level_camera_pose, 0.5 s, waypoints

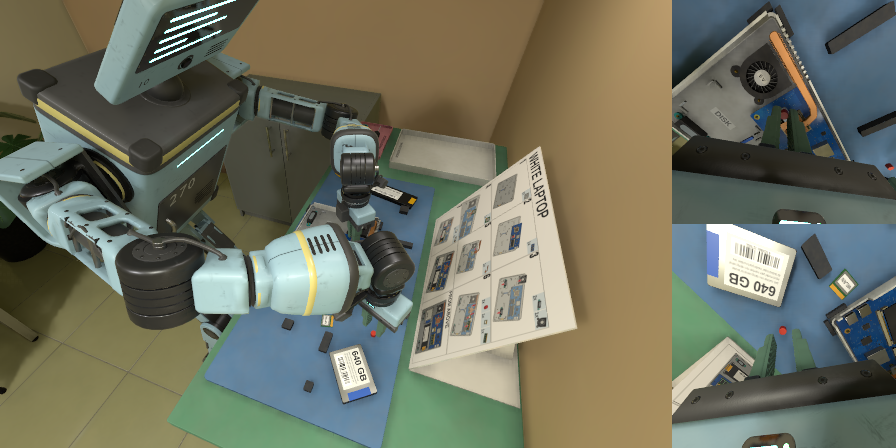R 81 597 309, 0 100 0, -73 0 69, 23. L 51 606 566, 1 100 -1, 43 -1 -90, 11. Base. Camera 646, 0 71 71, 100 -1 0
R520649327500600500427500569023 L513651391501600499543499410011 B500500500

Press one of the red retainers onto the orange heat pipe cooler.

R521649327500600500427500569023 L513652391500600500543500410000
